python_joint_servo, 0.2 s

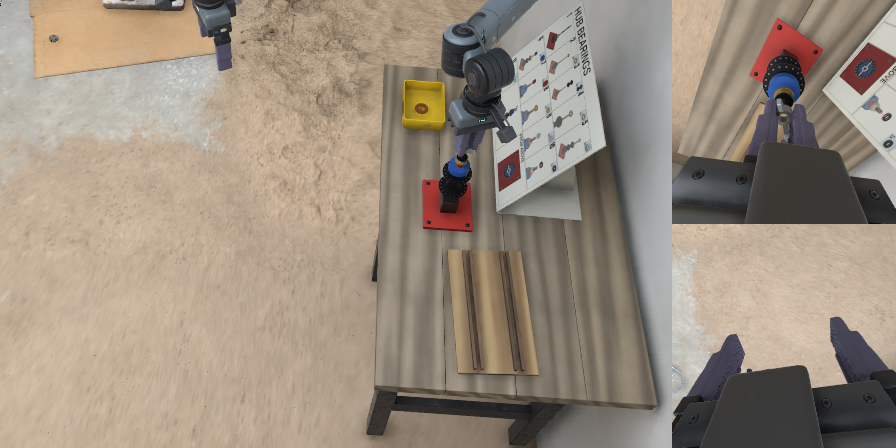R joints 41 -4 -9 47 -70 -87 -79, 578 -93 1096, 0 0 -100, 36 93 0, 94. L joints -2 11 4 95 71 -101 167, 362 406 1038, 0 0 -100, -88 48 0, 17. Torso joints 736. Base. Camera 1227 814 2153, -41 -35 -84, -70 72 5
right.servo_j([0.723, -0.074, -0.163, 0.829, -1.229, -1.516, -1.374])
right.gripper.move(0.094)
left.servo_j([-0.038, 0.185, 0.074, 1.657, 1.245, -1.770, 2.907])
left.gripper.move(0.017)
torso.move(0.736)
base.move(0.000, 0.000, 0.000)

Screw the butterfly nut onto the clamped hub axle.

left.servo_j([-0.034, 0.171, 0.085, 1.648, 1.244, -1.756, 2.894])
left.gripper.move(0.000)
